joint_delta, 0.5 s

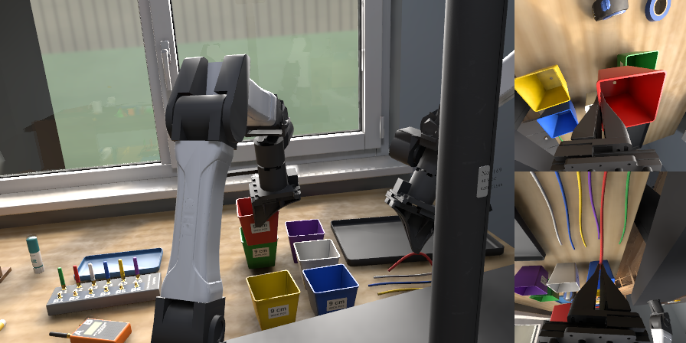R joints 16 -6 136 41 63 -53, 271 -191 121, 2 47 -88, -95 29 13, 3. L joints 35 26 87 53 91 -68, 435 89 166, 21 -12 -97, 95 -21 24, 0. Camera -397 323 547, 92 -27 -29, -30 -95 -7

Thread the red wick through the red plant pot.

R475481269733470474497 L455453451588366565499
